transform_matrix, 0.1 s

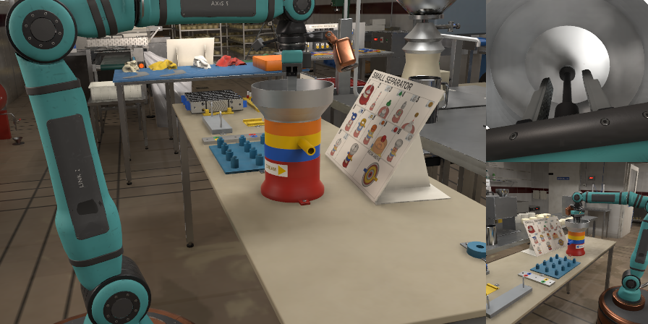R 527 -75 231, 0 0 -100, 64 77 -1, 42. Camera -234 -986 445, 53 79 -30, 83 -56 -3
matrix: -0.767 0.642 -0.004 0.527 0.642 0.767 -0.003 -0.075 0.001 -0.005 -1.000 0.231; gripper: 0.042

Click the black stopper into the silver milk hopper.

matrix: -0.767 0.642 -0.003 0.527 0.642 0.767 -0.003 -0.075 0.000 -0.004 -1.000 0.265
